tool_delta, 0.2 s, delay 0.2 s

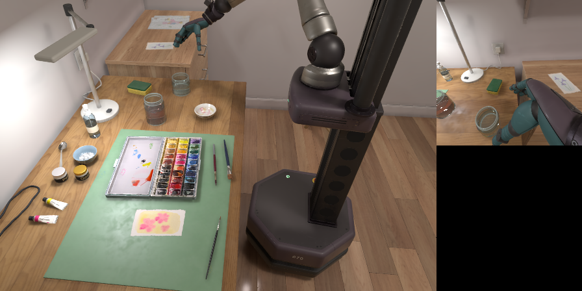R -137 579 1305, -24 79 -56, -92 -1 39, 96, tips 15 -12 123, 21 106 124, 4 106 125, -13 107 122, -28 104 102. Camera 1518, 0 67 75, 100 0 0

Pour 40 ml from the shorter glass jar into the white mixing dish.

R470497570498514503500
